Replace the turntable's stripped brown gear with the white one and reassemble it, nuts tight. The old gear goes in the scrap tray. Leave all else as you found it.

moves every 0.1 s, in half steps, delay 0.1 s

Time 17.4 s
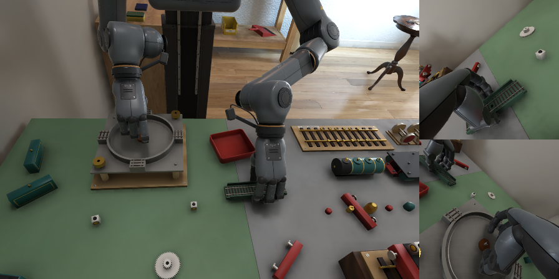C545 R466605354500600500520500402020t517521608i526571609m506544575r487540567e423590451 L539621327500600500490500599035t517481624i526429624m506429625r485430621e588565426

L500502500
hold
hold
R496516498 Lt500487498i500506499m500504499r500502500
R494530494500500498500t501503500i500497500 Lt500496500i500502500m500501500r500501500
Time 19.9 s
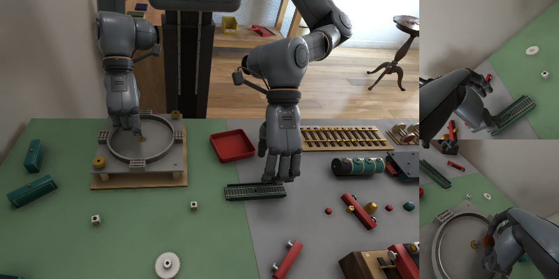C545 R461599353501600500520500402009t517528608i525562609m506544565r487541557e422589450 L539598327500600500490500600054t516489624i527419625m506418625r484418621e593557423

R418492510
R410494508
R404498509
R406500509
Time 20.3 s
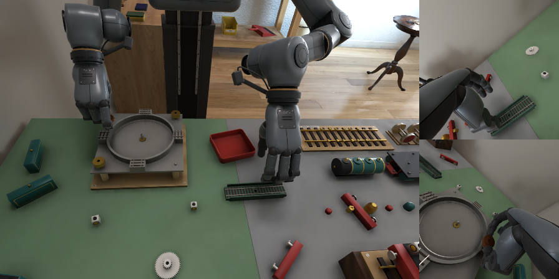C545 R443598355501600500520500402010t517528608i525562609m506545564r487542557e415587455 L539598327500600500490500600054t516489624i527419625m506418625r484418621e593558423

R414506508
R426510507
R444518506
R462526505
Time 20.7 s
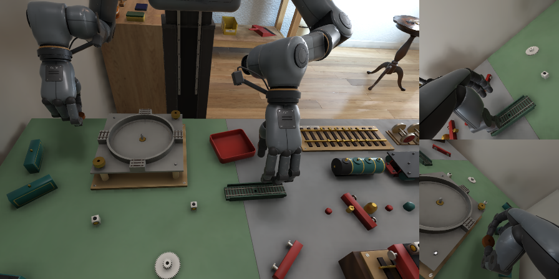C545 R425600357500600500520500402010t517528608i525562609m506545564r487542557e410584462 L539598327500600500490500600054t516489624i527419625m506418625r484418621e593558423

R482548503
R496570500
R500580500
R500578502
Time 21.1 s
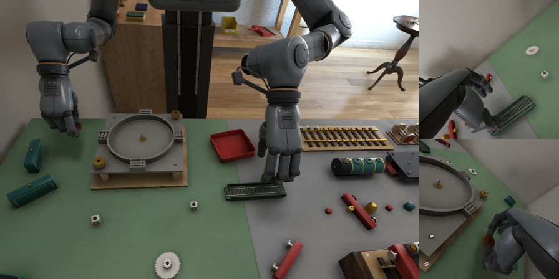C545 R422612357500600500521500402010t517528608i525562609m506545564r487542557e410583466 L539598327500600500490500600054t516489624i527419625m506418625r484418621e593558423

R500560502
R500540502
R500524500
R500516500t502503499i500495498r500501500
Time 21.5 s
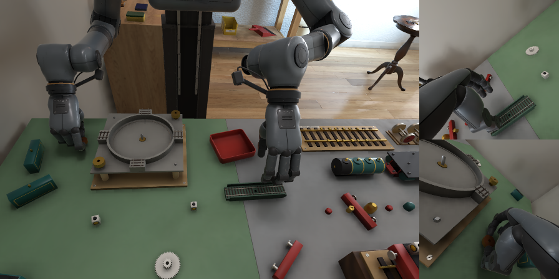C545 R422623357500600500521500402010t517528608i525562609m506545564r487542557e412583468 L539598327500600500490500600054t516489624i527419625m506418625r484418621e593557423

R500508500t501501499i500498499r500501500
Rt500499500i500501500r500499500
Ri500501500r500499500
Rt499498500i500502500
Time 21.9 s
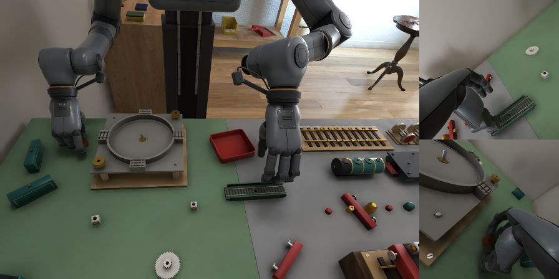C545 R422625357500600500521500402011t517527608i525564609m506545564r487542557e413584469 L539598327500600500490500600054t516489624i527419625m506418625r484418621e593557423

Rt500497500i500502500
Rt500494500i501507500m500500502r500500502
R500500500m500499505r500499505
Rt500498500m500498507r500499505
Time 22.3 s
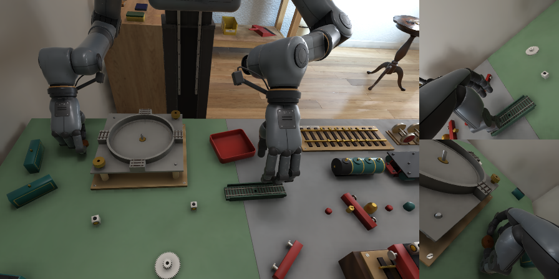C545 R422625357500600500520500402018t517522608i526568609m506545565r487542558e413584469 L539598327500600500490500600054t516489624i527419625m506418625r484418621e593557423

Rm500499507r500499506
Rt501501500m500500506r500499505
R500498500
R500494500r500500502
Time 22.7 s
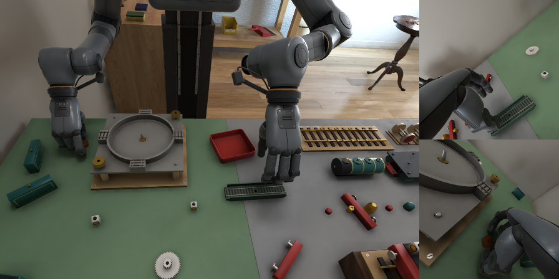C545 R422625357500600500520500402020t517521608i526571609m506543573r487540565e413584469 L539598327500600500490500600054t516489624i527419625m506418625r484418621e593558423

R500484500m500500501r500500501
R500474500
R500458500e500502494
R500442500
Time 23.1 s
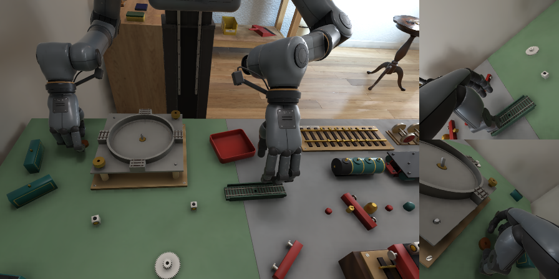C545 R422621357500600500520500402019t517522608i526571609m506544575r487540566e412583468 L539598327500600500490500600054t516489624i527419625m506418625r484418621e593557423

R500432500 L500500500
R500426500
R500422498
R502426498
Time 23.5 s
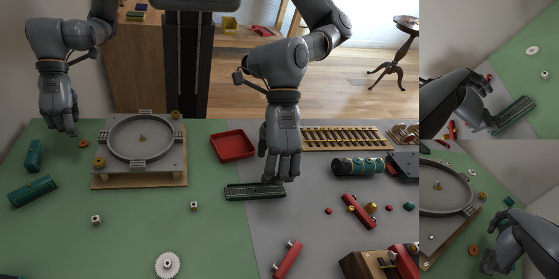C545 R422606357500600500520500402019t517522608i526571609m506544575r487540566e410584466 L539598327500600500490500600054t516489624i527419625m506418625r484418621e593558423

R500454500
R500484500
hold
hold
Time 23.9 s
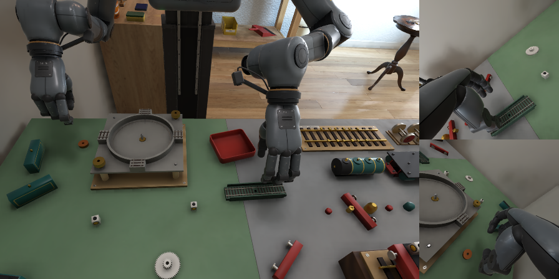C545 R422598357500600500520500402019t517522608i526571609m506544575r487540566e408584462 L539598327500600500490500600054t516489624i527419625m506418625r484418621e593558423

hold
Lt500502500i500496501m500505498r500501500
Lt500509500i501488501m500518489r501515495
Lt501518500i502481500m500532472r503535478
Lt501521498i502481498m500532459r503538459
Lm500517465r501525453
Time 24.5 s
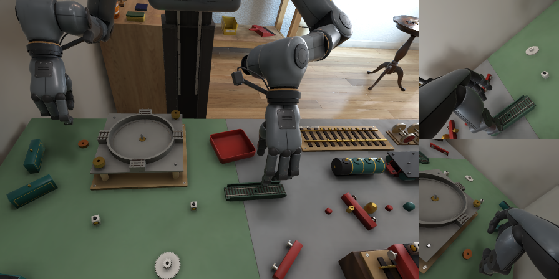C545 R422598357500600500520500402019t517522608i526571609m506544575r487540566e408584462 L539598327500600500490500600059t516498624i528406626m506437613r486435615e593558423

Lm500507479
Lt500503499m500501492
Lm500501496r500500496
hold
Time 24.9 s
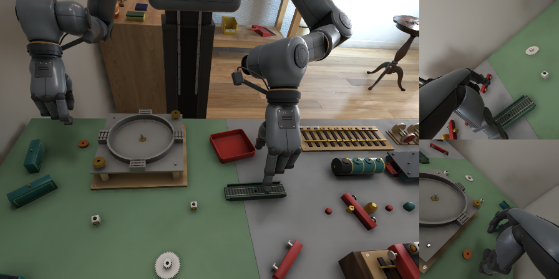C545 R422598357500600500520500402019t517522608i526571609m506544575r487540566e408584462 L539598327500600500490500600070t517512622i529395624m506456577r487460568e593558423

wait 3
Rt499497505i500505507
Rt499487513i501517514
Rt499474515i502528514
Rt500470508i502526506
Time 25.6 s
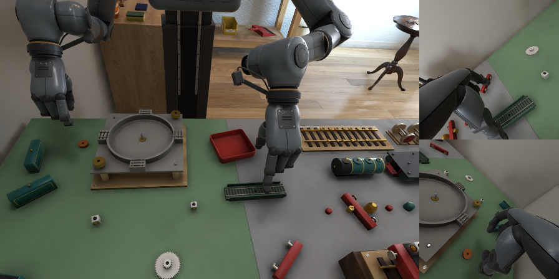C545 R422598357500600500520500402027t517518614i527578617m506544575r487540566e408584462 L539598327500600500490500600071t517513622i529395624m506456575r487460567e593558423

hold
Rt501489498i501506499
hold
hold
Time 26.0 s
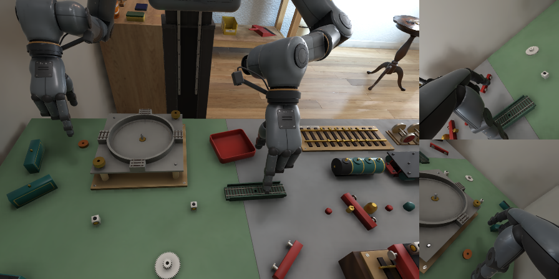C545 R422598357500600500520500402069t517489622i529604624m506544575r487540566e408584462 L539598327500600500490500600071t517513622i529395624m506456575r487460567e593558423

hold
hold
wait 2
R500496500 L489500511500510500500t500490502i500503501
R502494500500498500500t500510502i500498501 L475500522500524500500t500484502i499509501
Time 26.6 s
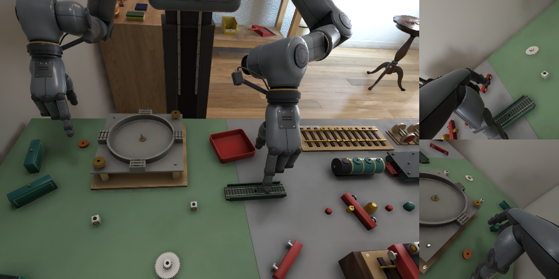C545 R422598357500600500520500402071t517487622i529605624m506544575r487540566e408584462 L539598327500600500491500600071t517513622i529395624m506456575r487460567e593558423

R506494496500492500500t500515502i499492501 L458498537500540500500t500483501i499511501
R509496489500482500500t500518501i499489501 L445498550500556500500t500488500i499511500
R511496485500468500500t500513500i499488500 L430498563500568500500t500490500i499511500
R513496485500456500500t500512500i499488500 L421500572502576498500t500488500i499512500
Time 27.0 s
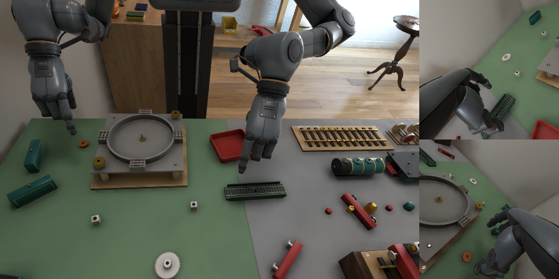C545 R424597355500600500530500405050t517503623i528595625m506544575r487540566e406583460 L529597336500600499525501597045t517494624i528408625m506456575r487460567e596557426

R519496479500448500500t500513500i499488500 L415500578502580500500t500485500i499512500e516474495
R522494472500442498500t500511500i499488500 L411498580502580500500i499511500e509472485
R526494470500436498500i499488500e473486432 L411498580502580500500i499512500
R528494468500436500500t500502500i499488500 L409498581502580500500t500502500i500503500r500500499
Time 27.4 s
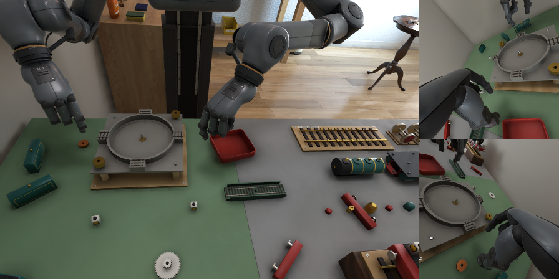C545 R428596351500600500566500425028t517517623i527580625m506544575r487540566e399580450 L511597353501600499574500567023t517479624i526423625m506456575r487460567e599552426

R532494466500436500500i500495500 L411498580502580502500t500496499i500506499m500500497r500500497
R535494461500436498500t500501500i500495500 L415496576502580502500t500499500i500503500m500501500r500500499
R537496459500434498500t500502500 L427496567502580500500i500504500m500501500
R535496459500434500500t500504500 L438498556502580500500t500496499i500507499m500500499r500500499
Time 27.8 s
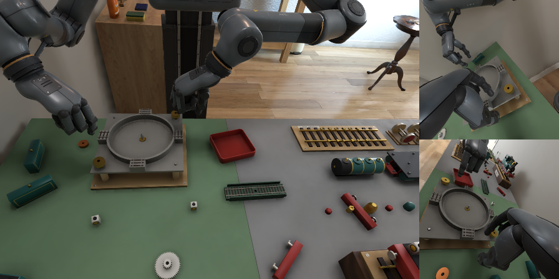C545 R435595343500600500594500465023t517519623i526572625m506544575r487540566e394576432 L492597370500600499599500515018t517477623i526429625m506457574r487460565e595548418

R531496462500436500500t500501500i500498500 L453498543502580500500t499500500i500501500m500499501r500500501
R530498468500436500500t500505500i500494499m500500499r500500499 L466496530502580500500i500499500
R528498470500436498500t499500500i500499500m500500501r500500501 L483496515502580500500
R526500472498440498500t499501500i500502500e505446423 L494496504502580500500t500501500i500498500
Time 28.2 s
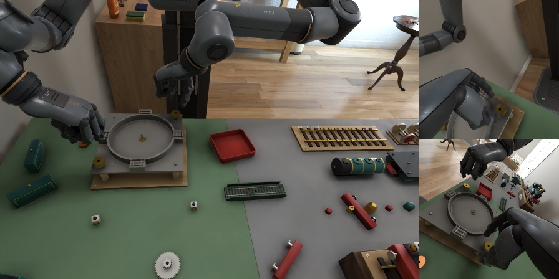C545 R442594335500600500599500514017t517522624i525567625m506544574r487540566e396569412 L483596378500600499590500457017t517477623i526431625m506456575r487460566e584546407

R520502477498446500500m500500501r500500501e493436434 L498496500502578500500
R513504483500452500500e498444444 L498498500500578500500
R511510487500464500500e509466459 L500498500500580498500
R509516489500476500500e512478471 L500498500500580498500
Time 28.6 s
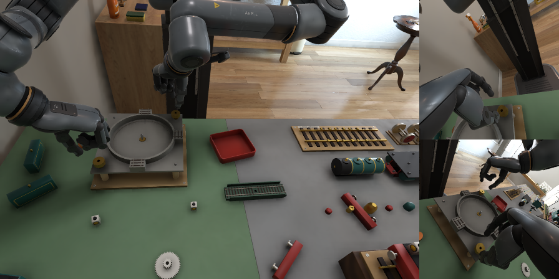C545 R447595330500600500586500551018t516522624i526570625m506544575r487540567e397558398 L483596379500600500551500414018t517477623i526430625m506456575r487460566e571543399

R508518493500488500500e505486486 L498500500500578500500
R502518498e498492496 L498502500500578500500e436472476
R500512500e496496500 L498502502500580498500e436450476
L498500502500578498500e438428474
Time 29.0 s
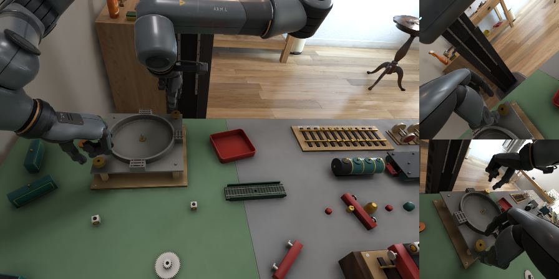C545 R448599329500600501581500558018t516522624i526570625m506544575r487540567e398554394 L483596378500600500494500400018t517477623i526430625m506456575r487460566e557538393

L498502500500570500500e444424480
L500506500500562500500e455442489
L502510500500546500500
L500514500500532500500
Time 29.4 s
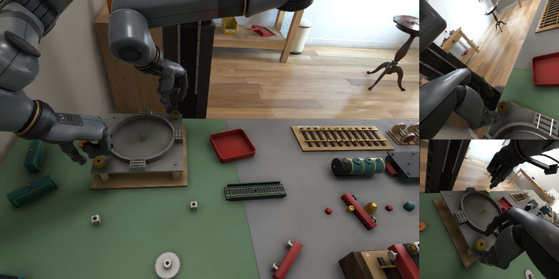C545 R448599329500600500582500558018t516522624i526570625m506544575r487540567e398554394 L483597378500600500447500416018t517477623i526430625m506456575r487460566e545524389

L500516500500516500500
L500518502
L500512500
hold
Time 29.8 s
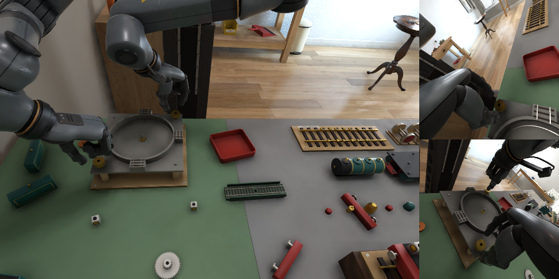C545 R448599329500600500582500558018t516522624i526570625m506544575r487540567e398554394 L483601379500600500438500422018t517477623i526430625m506456575r487460566e543525389

hold
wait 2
Re506510504
Re516524505
R502500502500498500500e526534506 Le498492498
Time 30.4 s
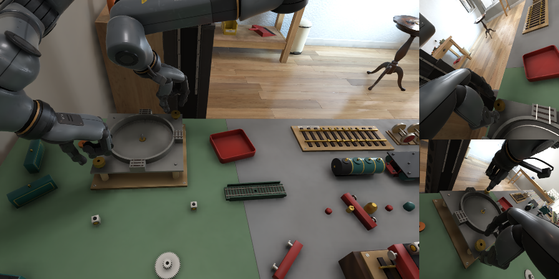C545 R448599329500600500582500558018t516522624i526570625m506544575r487540567e399555394 L483601378500600500438500421018t517477623i526430625m506456575r487460566e543525389

Re528532506
hold
hold
R500500500
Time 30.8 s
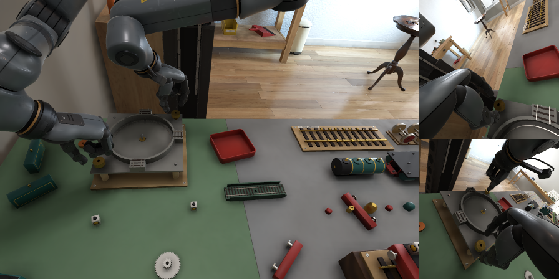C545 R448599329500600500581500558018t516522624i526570625m506544575r487540567e404560395 L483601378500600500438500421018t517477623i526430625m506456575r487460566e542524389

hold
hold
L506516500
R500498500500502500500e494494500 L510530499t500497500i500502500
Re492494501 L508530499t500495500i499504500
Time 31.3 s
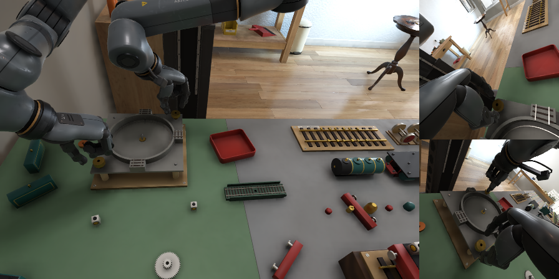C545 R448599329500600500581500558018t516522624i526570625m506544575r487540567e404560395 L484603378500600500438500421018t517477623i526430625m506456575r487460566e542525389

L502522500
L500512500t500496500i500504500
Lt500501500i499504500
Li499504500
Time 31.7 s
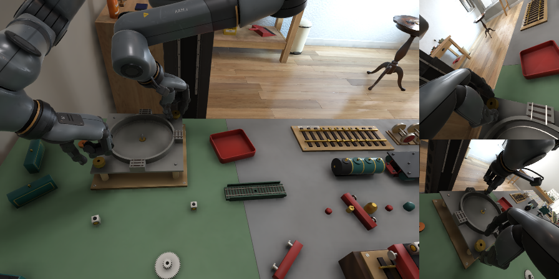C545 R448599329500600500582500558018t516522624i526570625m506544575r487540567e403560395 L484607378500600500438500421012t517473624i525435625m506456575r487460566e542527389

Lt501500500i500501500
R502502502500502500500 Lt501494499i500504499m500500499r500500499
R502502504498508500500e484494507 L500500500500498500500t501492499i500506498m500500497r500500497
R502502504498522500500e473492516 L500500500500484500500
R500500502500536500500 L498500500500464500500t500493499i499507498m500500497r500500497
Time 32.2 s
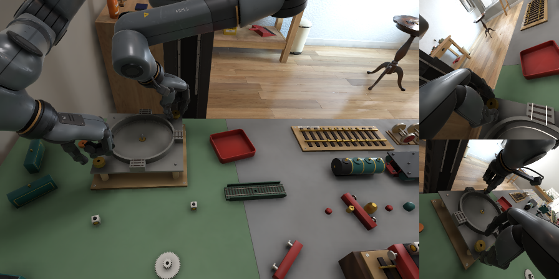C545 R448599329500600500583500556018t516522623i526570625m506544575r487540567e401559395 L484607378500600500439500421010t517473623i525436625m506456574r487460565e542527389

R498500500500556500500 L498500500500442502500m500500497r500500497
R500500498500576498500 L500500498500422502500m500500497r500500497
R498500500500594498500e473542576 L500500496500404500500t502494498m500500497r500500497e567506505
R496500500500606500500 L500498496500392500500t503493498m500500497r500500497
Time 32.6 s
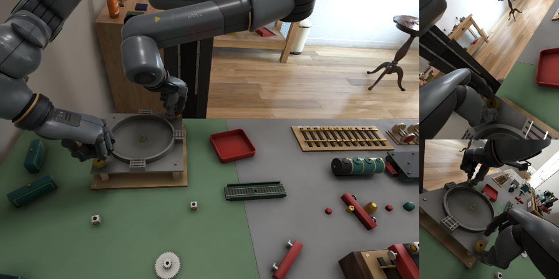C545 R448600329500600500598500518018t516522624i526570625m506544575r487540567e395562404 L484607378500600500475500403009t515472623i525437625m506456570r487460561e549530390

R496500502500612500500e488544587 L502498496500388500500t503492498i499509497m500500497e593500516
R498500502500612500500 L502500494500386502500t503490498i499511497m500500497r500499498
R498502504498610500500e523548569 L504500494498386502500t503489497i499512496m500500497e598486529
R500502504498608500500 L504498494498390502500t503488497i499514495m500500497r500499499
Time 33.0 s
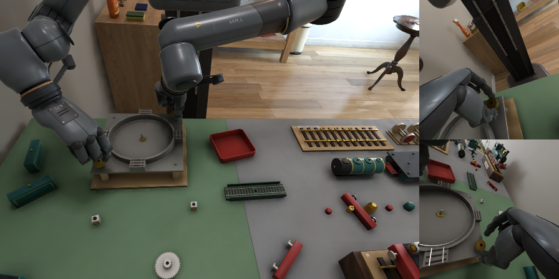C545 R447599329500600501580501440018t516522623i526570625m506544575r487540567e392571421 L484607377501600500554500416009t516471623i525436625m506456567r487459558e567530393

R500502504498596500500 L504500494498404502500t503487496i499516494m500499498r500499499e570466527
R500502502500580502500 L504500494498418502500t503487497r500499499
R500504500500574502500 L506500494498424500500i499515495r500499499
R502504500500570502500 L506500494498428500500
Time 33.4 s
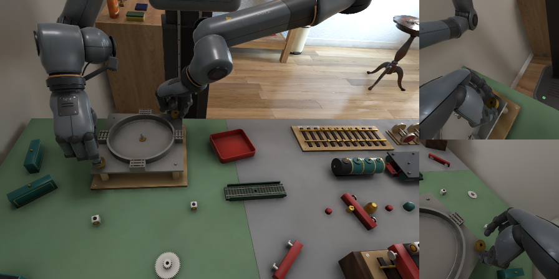C545 R446599330501600500521499402018t516522623i526570625m506544575r487540567e402580430 L484607377500600500596500473008t516470623i525436625m506455564r487458557e582524398

R502504502502568502500 L506500496498430500500e542534533
R504502502502568502500 L506500496498432502500
R506502502500580502500 L508500495496420500500
R504502502502596502500 L510500495496400500500
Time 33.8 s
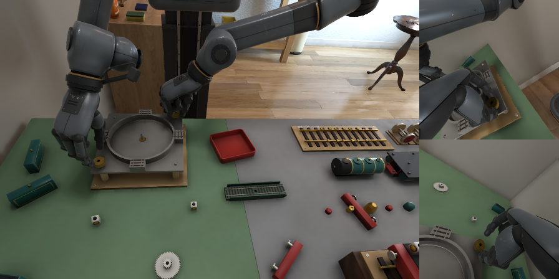C545 R446599331501600499469500405018t516522623i526570625m506544575r487540567e413585428 L485607377500600501597500524008t516470623i525436625m506455564r486457557e590529405

R504500502502602502500e587502450 L510500495496394500500
R506500502502594502500e570492445 L510500495498402500500
R504500500502576504500e573492459 L508500497498420500500
R504500500502556502500e591494482 L506500498498442500500
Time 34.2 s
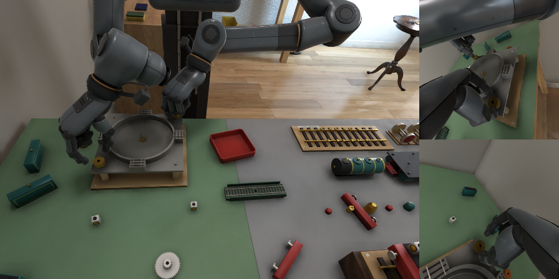C545 R446599331502600499415501448018t516522623i526570625m506544575r487540567e430586419 L486607377499600501557500582009t518471623i525436625m506455564r486457557e589552415

R506502502502534502500e574496497 L506500498498466498500
L506500498498486498500
R500500500500502502500 L504500496
hold
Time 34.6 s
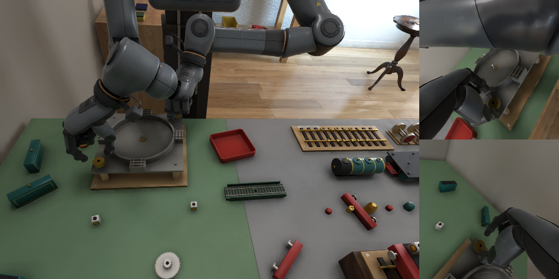C545 R447599332500600500404500473018t516522623i526570625m506544575r487540567e443585417 L486607377499600500531501595009t518472624i525437625m506455564r486457557e584559416

hold
hold
R504500500 Lt501485495
R506500498
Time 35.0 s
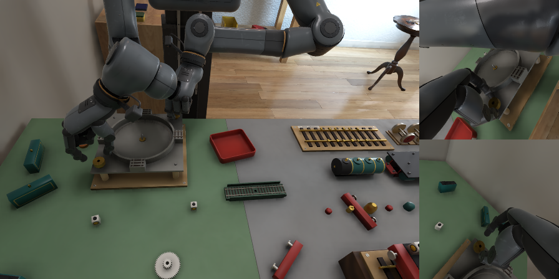C545 R447599332500600500404500473018t516522623i526570625m506544575r487540567e443585417 L486607377499600500531501595009t518472624i525438625m506455564r486457557e584559416

hold
hold
hold
R500518500
R500532500t501503500i500497500
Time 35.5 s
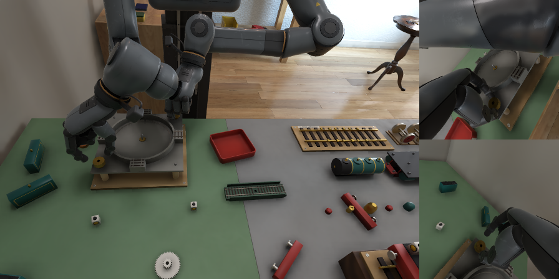C545 R447599331500600500404500473018t516522623i526570625m506544575r487540567e443585417 L486607377499600500531501595009t517472623i525438625m506455564r486457557e584559416

R502530500t500505500i499495500
R502520500t500505500
R500512500t500505500i500495500
Rt500504500i499495500
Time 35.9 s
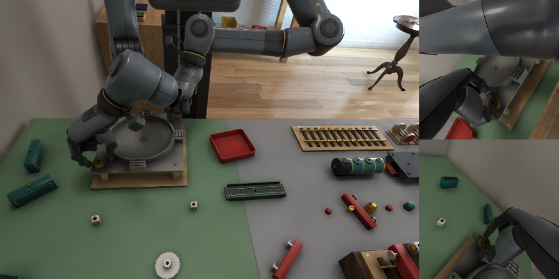C545 R447605331500600500404500473012t517526623i525566625m506544575r487540567e443586419 L486607377499600500531501595009t517472623i525438624m506455564r486457557e584559416

Rt500499500i499495500
Rt501505499i500495499m500500499r500500499 L504500498t500488497i499510496
Rt501511497i499490496m500500497r500500497 L500500500500504498500t500496499i500503499
R502502500500498500500t502517495i499486494 L496500504500508498500t500501500i500499500
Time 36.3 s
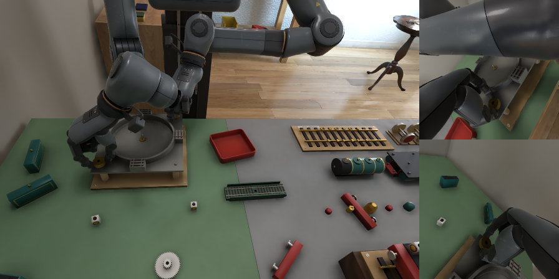C545 R447605331500600500404500473010t517527624i525563625m506544575r487540566e443586419 L485607377499600500531501595009t517472623i525437624m506455564r486457557e584559416

R502502500500484500500m500500497r500500497 L496498504500522498500t500501500i500499500
R502500500502464500500t502516496i499485495m500500497r500500497 L496500502500538498500t500502500i500499500
R500498498500442500500m500500497r500500497 L496500502500560498500t500503500i500498500
R498498498500422500500m500500497r500500497e412508534 L498500502502580498500t500504500i500497500e539428481
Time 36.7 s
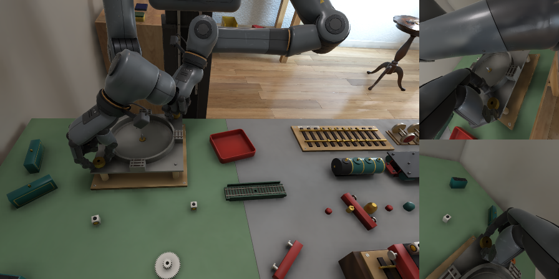C545 R447606331500600500410500456008t515529623i525563625m506544571r487540562e441587421 L485607377500600499550500587013t517474623i525435625m506455564r486457557e586556416

R500500498500406500500 L498500500502594500500t500503500i500497500
R500502498502398498500m500500497r500500497 L496500500502602500500e510382449
R500500498502410498500 L496498500502592500500m500501502r500501502
R500500498500426498500t505514496m500500497r500501498 L500498498502574500500i500499500m500501506r500501505
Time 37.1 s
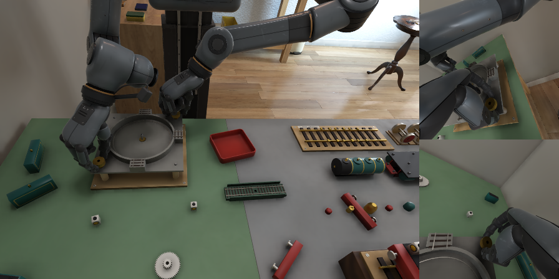C545 R447606330500600500459500409007t515530623i525563625m506544567r487540559e422588429 L485607378501600500594499535017t517477623i525432625m506455564r486457557e592538409

R502500500500436498500 L500500500502566500500i500499500m500502507r500502506
R502500500500438498500m500501497r500501499 L500500500500564500500i500499500m500501507r500502506
R502500498500436498500 L500498500500564500500i500499500m500500505r500501505e466488478
R502500498500434498500 L498498502502566500500m500499504r500500504e481546493
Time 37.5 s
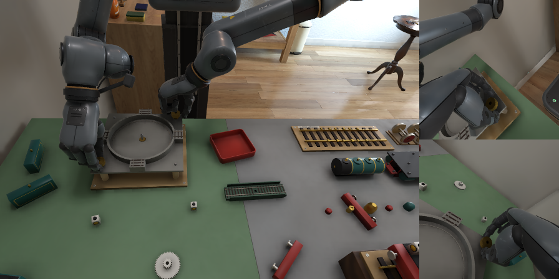C545 R447606330500600500507500400008t515530623i525563625m506544564r487541558e410585432 L485607377500600499599499487017t517477623i526431625m506457572r487460563e584517399

R504498498500432500500i499484494r500501499 L500498504502570500500
R504500498502418500500 L502498502502586500500
R504500498502400498500e449452453 L500500502502602498500
R502498498502390498500 L496500502500612498500
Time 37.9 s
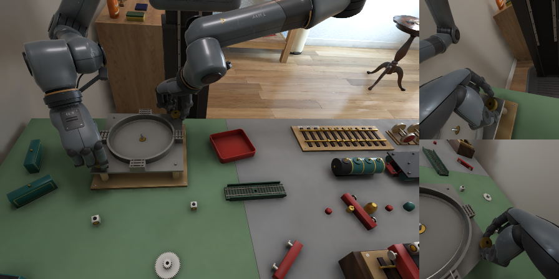C545 R447606329499600500561501421008t515529623i525563624m506545563r487542557e398577429 L485607378500600499576500435018t517477623i526430625m506456575r487460566e577526396

R502498500502388498500e483452423 L498500502500614498500
R504498502500388498500 L500500502500614498500
R504498502500388498500 L500500500500612498500t500498500i500502500e405496485
R504496502502396500500 L500500500500604498500t500496500i500505500
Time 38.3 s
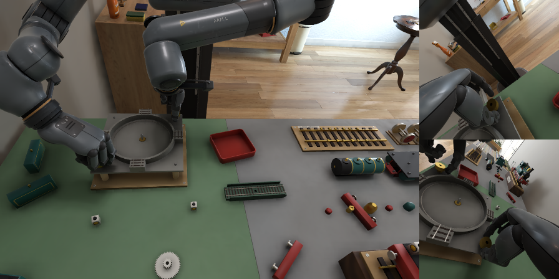C545 R448606329500600499600500492009t516529623i525563624m506545563r487542556e393567413 L484607378499600500502500400018t517477623i526430625m506456575r487460567e558530391

R502496502502410500500 L502500500498592498500
R502498502500430500500 L502500502498570498500t500496500i500505500e456486497
R502498502500450500500t503512497i499488496r500501500 L502500502498550498500t500497500i500505500
R500498502500474500500t501505499i500495499r500501500 L500500502498528498500t500501500i500505500
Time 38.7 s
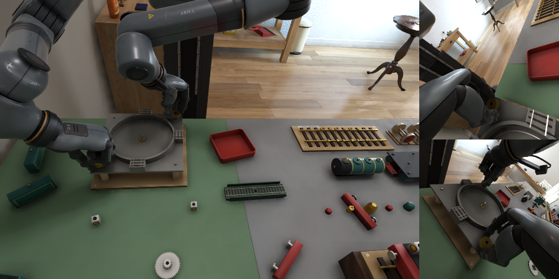C545 R449606329500600500586500551009t516529623i525563624m506545563r487542556e400560398 L484607378499600501445500417012t517474623i525435625m506456575r487460567e545528390

R500498502500498500500t500499500i500501500r500499500 L500500502498508498500t500499500i500502500
R500498502500518502500i500501500r500499500 L500500500498486498500t500492498i499507497m500500499r500500499
R498498500500534502500t500498500i500502500 L500500500500466500500t501485496i499512495m500500497r500500497
R498500500500556500500t500498500i500502500 L500500500500442500500t502484496i499514495
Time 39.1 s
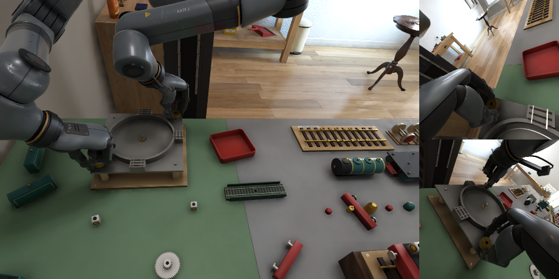C545 R449606330500600500587500549012t516527623i525565625m506545563r487542556e401559397 L484607378500600500444500417010t516473623i525437625m506456574r487460566e543527389

R498500498500576500500t500496500i500504500m500500501r500500501 L500498500500424500500t502490498i499509497m500500497r500500497e546510503
R498500500500594500500i500504500m500499505r500499505 L498498500500406502500t503495499i500505499m500500497r500500497e562506504
R496500502498606500500m500498507r500500506e472540588 L500498500500394502500m500500497r500500497
R496500502498610500500t501499500m500499507r500499505 L502498500500388502500m500500497r500500497
